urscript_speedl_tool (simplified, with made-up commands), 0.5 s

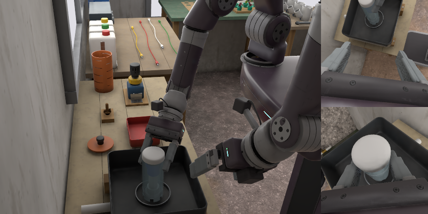R -3 590 690, -30 61 -73, -92 0 38, 58. L 127 461 519, -39 79 47, 92 29 27, 94. Base. Camera 729, 1 51 86, 100 -2 0

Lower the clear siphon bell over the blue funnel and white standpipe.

right: speedl(in_tool([-0.001, -0.001, 0.000, 0.00, 0.00, 0.00]), a=5)
right: rq_move(0)
left: speedl(in_tool([0.000, 0.000, 0.000, 0.00, 0.00, 0.00]), a=5)
left: rq_move(0)
set_base([0.000, 0.000, 0.000])
